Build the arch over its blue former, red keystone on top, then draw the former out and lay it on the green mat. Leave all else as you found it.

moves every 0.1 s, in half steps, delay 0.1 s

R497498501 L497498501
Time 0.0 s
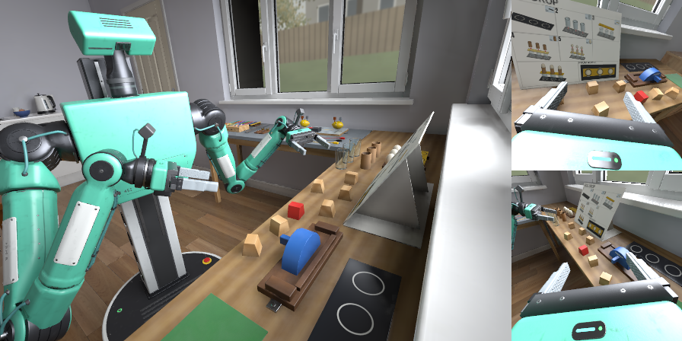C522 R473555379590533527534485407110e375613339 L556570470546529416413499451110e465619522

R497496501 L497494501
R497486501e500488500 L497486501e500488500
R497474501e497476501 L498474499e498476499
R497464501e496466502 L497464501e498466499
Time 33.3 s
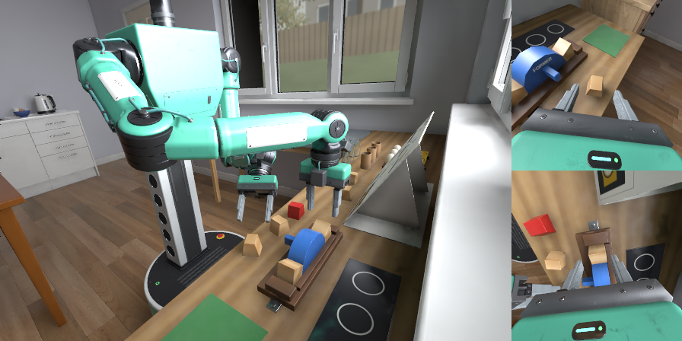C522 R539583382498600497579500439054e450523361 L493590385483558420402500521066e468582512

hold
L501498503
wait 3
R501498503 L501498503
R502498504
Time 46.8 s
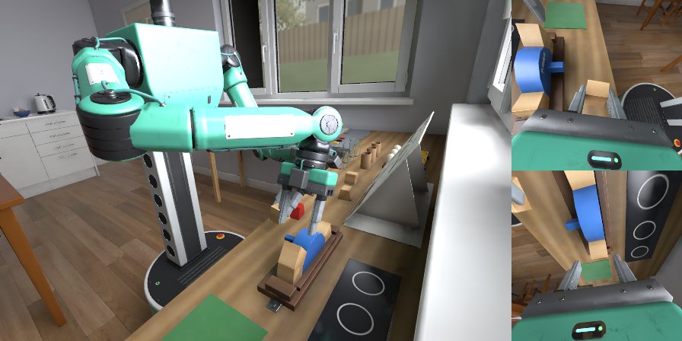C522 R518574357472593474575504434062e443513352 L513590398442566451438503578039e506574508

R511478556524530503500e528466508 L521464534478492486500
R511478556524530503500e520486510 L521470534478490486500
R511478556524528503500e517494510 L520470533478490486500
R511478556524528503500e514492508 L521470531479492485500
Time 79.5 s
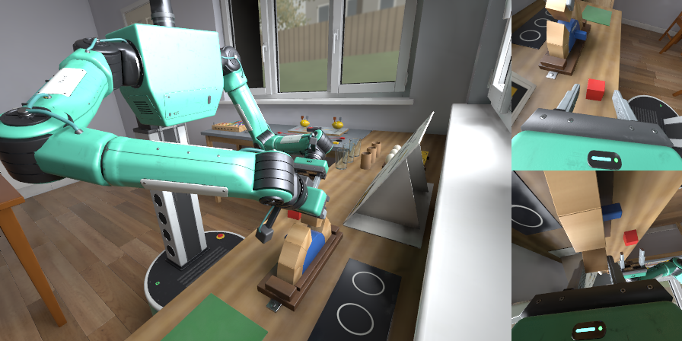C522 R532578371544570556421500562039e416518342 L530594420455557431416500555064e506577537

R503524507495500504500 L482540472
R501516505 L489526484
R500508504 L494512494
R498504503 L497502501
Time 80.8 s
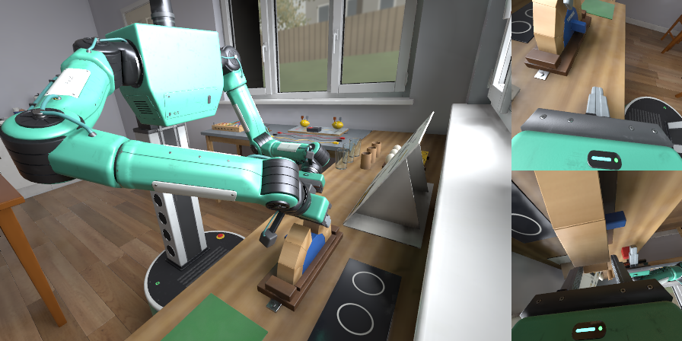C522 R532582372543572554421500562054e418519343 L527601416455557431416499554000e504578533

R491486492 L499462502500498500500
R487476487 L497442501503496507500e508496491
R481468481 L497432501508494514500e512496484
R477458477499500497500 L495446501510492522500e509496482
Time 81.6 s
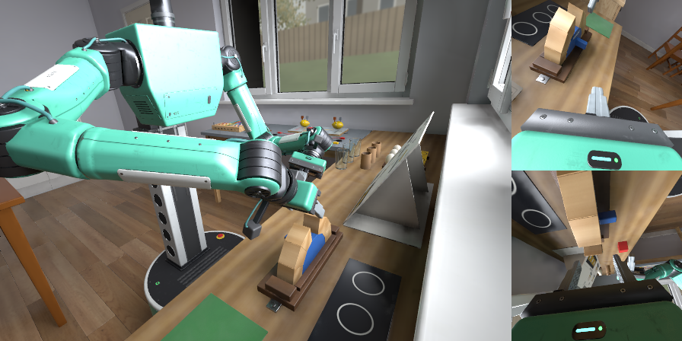C522 R525570367546570555421505561062e408513339 L526585416450554433414475544000e506578530

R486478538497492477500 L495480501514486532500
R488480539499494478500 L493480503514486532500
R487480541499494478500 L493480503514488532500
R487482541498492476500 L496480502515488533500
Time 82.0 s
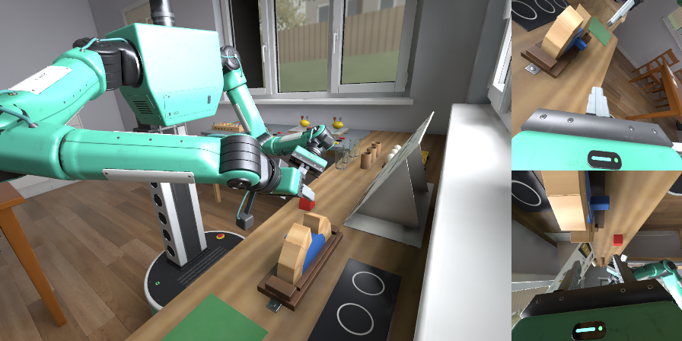C522 R522565376555561557420521556062e398516339 L524580416443547432421447530000e504578527

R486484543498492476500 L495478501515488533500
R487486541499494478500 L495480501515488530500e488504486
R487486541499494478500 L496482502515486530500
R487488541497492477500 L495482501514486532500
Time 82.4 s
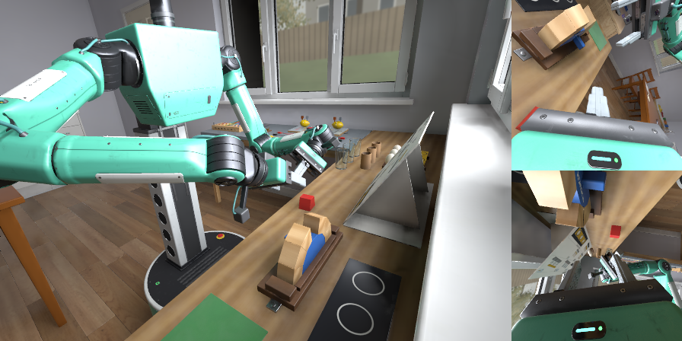C522 R519562383561553558421534552062e394518340 L524576416439541432432429518000e502578525

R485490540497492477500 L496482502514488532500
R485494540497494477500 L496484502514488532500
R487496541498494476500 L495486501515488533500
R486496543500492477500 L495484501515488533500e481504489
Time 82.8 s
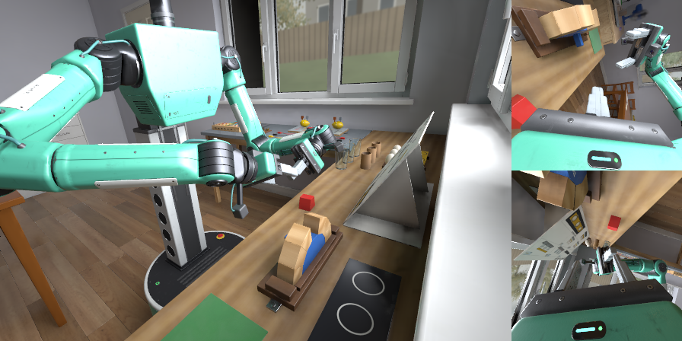C522 R516561392566543561426548547062e389523342 L523573416437533430451413503000e500579524

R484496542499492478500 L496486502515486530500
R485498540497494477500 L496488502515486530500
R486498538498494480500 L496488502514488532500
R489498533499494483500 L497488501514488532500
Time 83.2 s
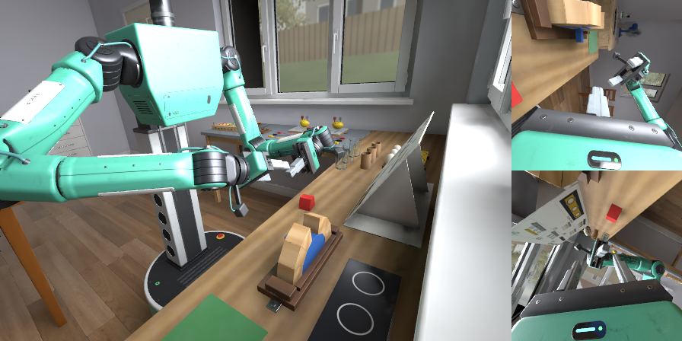C522 R513561400570532564433561542062e384530346 L522570416437526427474404489000e495580523

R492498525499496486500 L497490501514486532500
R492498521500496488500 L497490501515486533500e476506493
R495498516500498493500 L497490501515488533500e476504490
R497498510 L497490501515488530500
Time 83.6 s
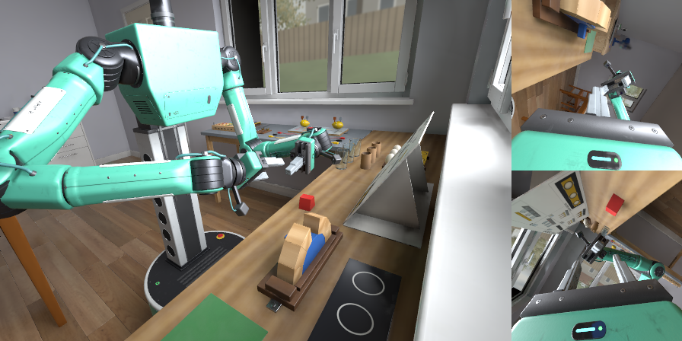C522 R511561406570524567439569539062e381537349 L521568416440518422504403475000e489582522

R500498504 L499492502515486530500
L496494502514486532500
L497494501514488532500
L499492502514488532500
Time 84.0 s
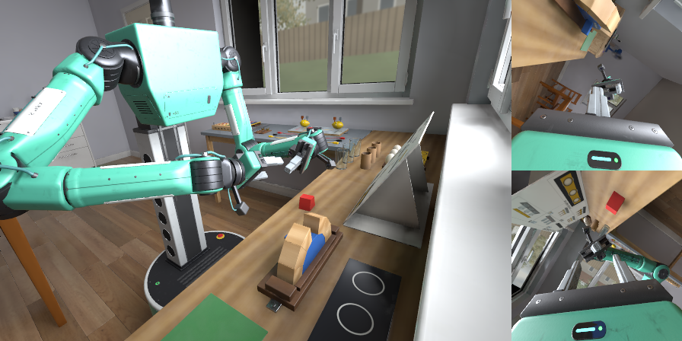C522 R511561407571524567440569539062e381537349 L521567416444512418529410467000e484583522

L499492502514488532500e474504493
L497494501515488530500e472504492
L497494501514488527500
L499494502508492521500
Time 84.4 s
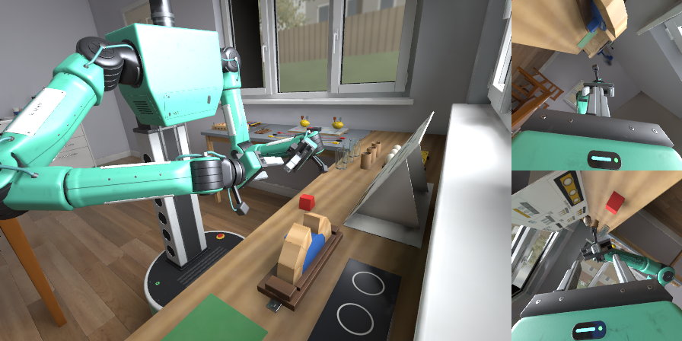C522 R511561407571524567439569539062e381537349 L521566416450509414552424462000e479583521

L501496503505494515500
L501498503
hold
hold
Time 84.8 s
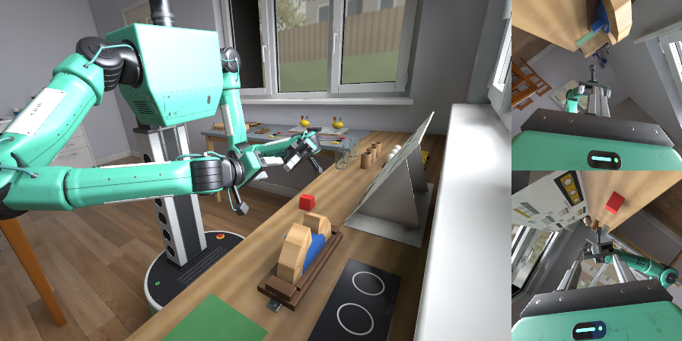C522 R511561407571524567439569539062e381537349 L521565416452507412561431461000e477583521

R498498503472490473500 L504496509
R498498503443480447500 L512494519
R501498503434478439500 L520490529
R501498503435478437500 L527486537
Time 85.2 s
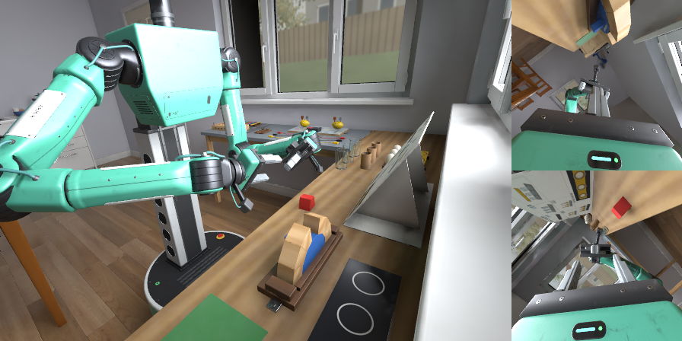C522 R510561407570524567453586519062e381539351 L522565417452507413560430461000e478584523

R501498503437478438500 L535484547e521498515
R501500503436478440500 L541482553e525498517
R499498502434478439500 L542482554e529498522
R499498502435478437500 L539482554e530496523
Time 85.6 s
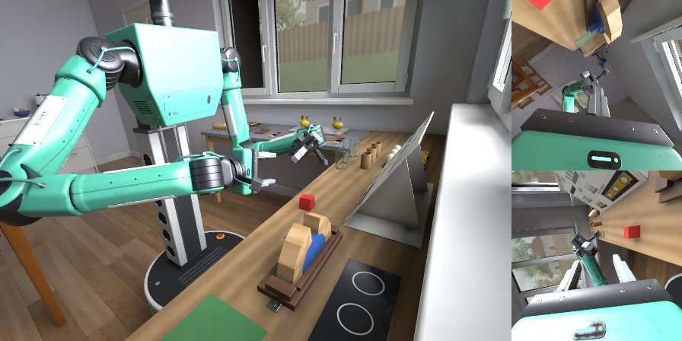C522 R511561407570524567498595468062e380545355 L529562427452507413560430461000e482583527

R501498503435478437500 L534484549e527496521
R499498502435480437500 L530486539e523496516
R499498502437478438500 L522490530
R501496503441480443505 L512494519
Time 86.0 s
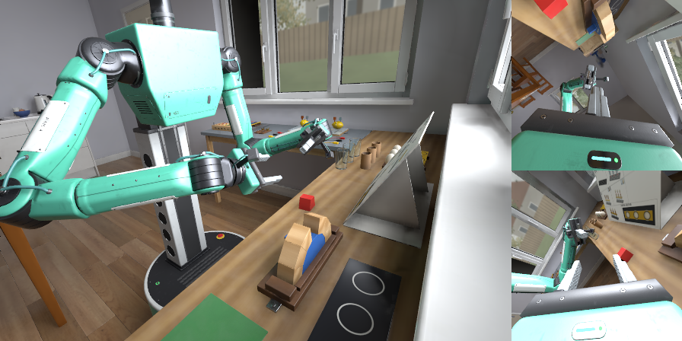C522 R510561407571524566549551430062e379552361 L538558438452507412560430461000e488582532

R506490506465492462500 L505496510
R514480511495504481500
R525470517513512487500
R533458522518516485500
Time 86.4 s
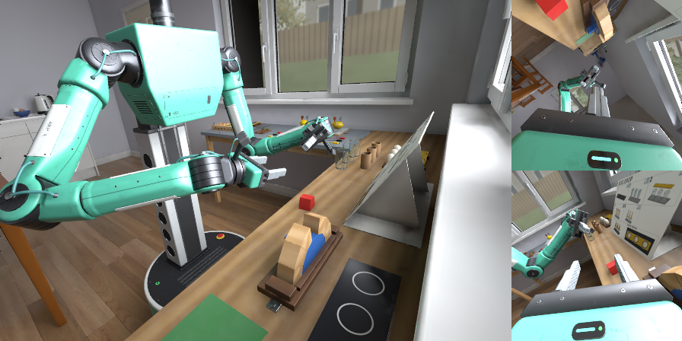C522 R513558408574518565560524424067e380556365 L539557440452507413560430461000e489582533

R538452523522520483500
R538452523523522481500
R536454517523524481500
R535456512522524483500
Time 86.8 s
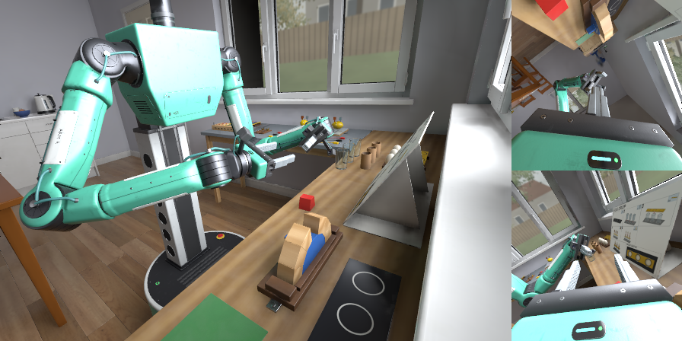C522 R521548413584498554552529420067e384564375 L539557440452507413560430461000e489582533

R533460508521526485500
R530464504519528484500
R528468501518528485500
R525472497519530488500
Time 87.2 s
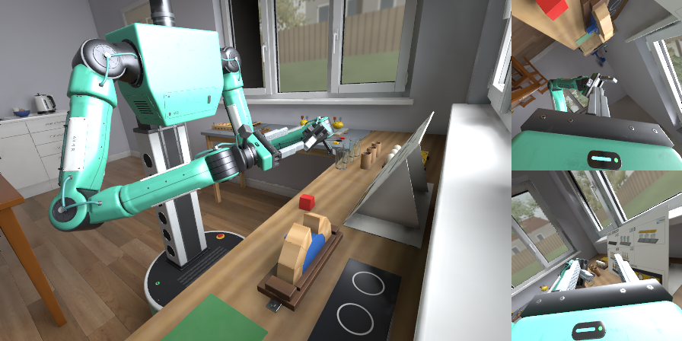C522 R529540414592480534539536416067e388571385 L539558440452507413560430461000e489582533

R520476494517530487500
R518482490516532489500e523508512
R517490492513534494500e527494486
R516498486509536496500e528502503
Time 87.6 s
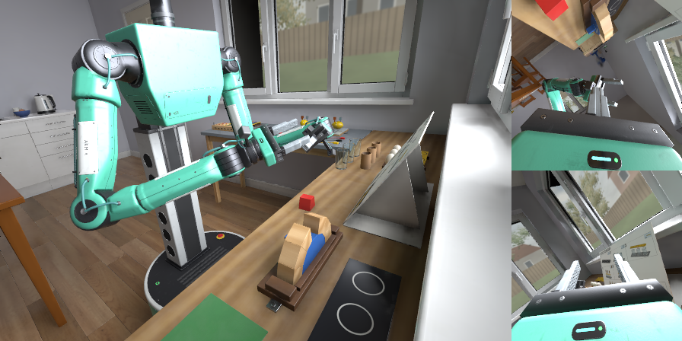C522 R533536413595470512525544414067e392573388 L539557440452507413560430461000e489582533

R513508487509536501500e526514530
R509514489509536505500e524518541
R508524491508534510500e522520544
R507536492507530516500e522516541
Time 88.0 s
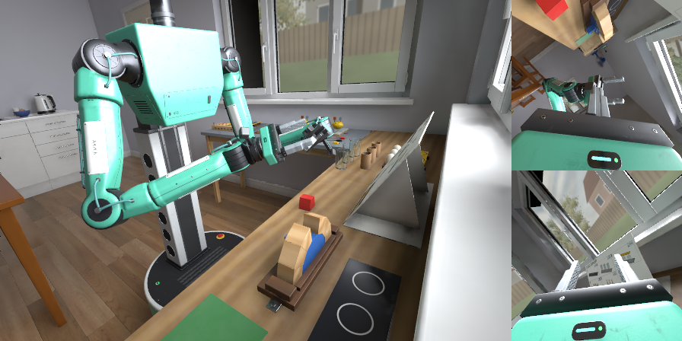C522 R536538410594471484501550413067e397575393 L539557440452507413560430461000e489582533

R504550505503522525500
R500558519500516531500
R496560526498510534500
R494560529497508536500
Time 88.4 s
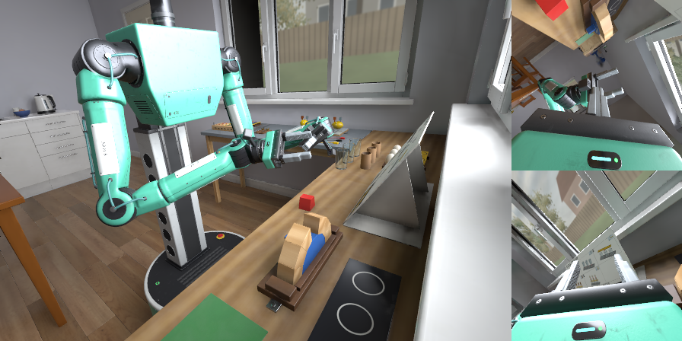C522 R537550411593491466475549417067e401578400 L539558440452507413560430461000e489582533

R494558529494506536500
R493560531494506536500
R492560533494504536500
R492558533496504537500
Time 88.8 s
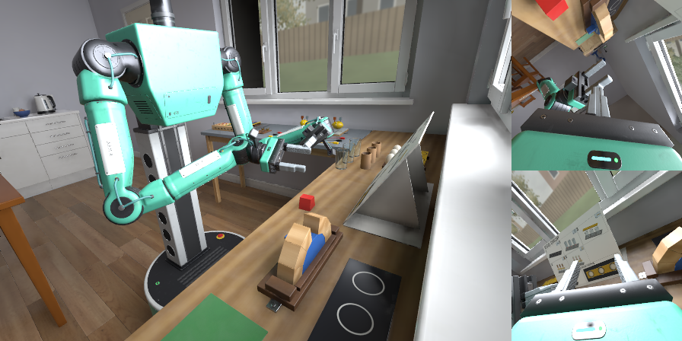C522 R536562417592512461460538417067e403578402 L539558440452507413560430461000e489582533

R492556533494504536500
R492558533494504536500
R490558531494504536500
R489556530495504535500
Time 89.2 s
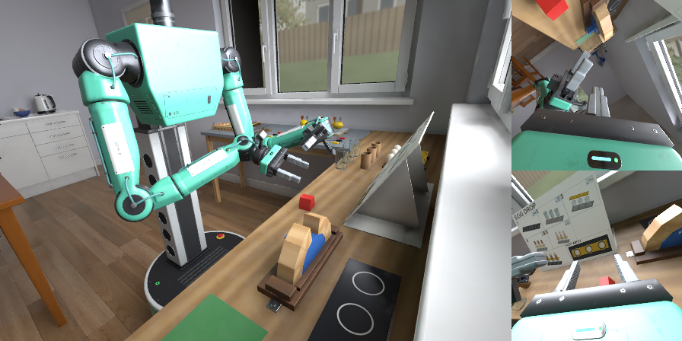C522 R535575424584535458449522417067e408579407 L539558440452507413560430461000e489582533

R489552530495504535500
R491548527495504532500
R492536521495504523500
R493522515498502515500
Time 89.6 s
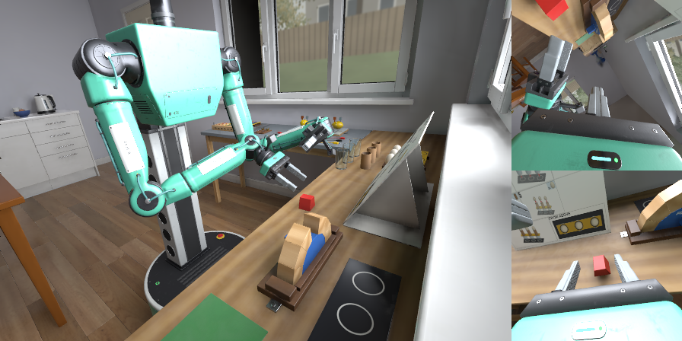C522 R533588431570554453443502418067e415580415 L539558440452507413560430461000e489582533

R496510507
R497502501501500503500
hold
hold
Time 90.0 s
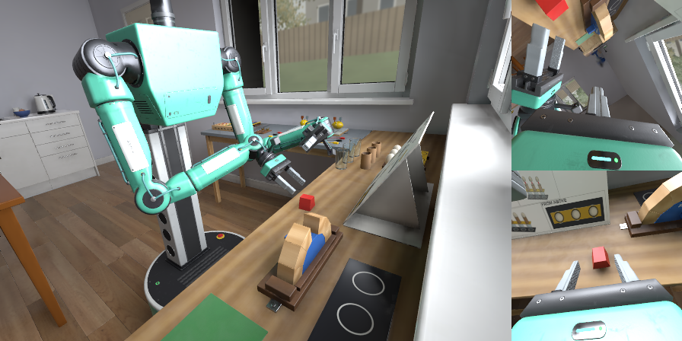C522 R532591433566558452442499418067e416580416 L539558440452507413560430461000e489582533

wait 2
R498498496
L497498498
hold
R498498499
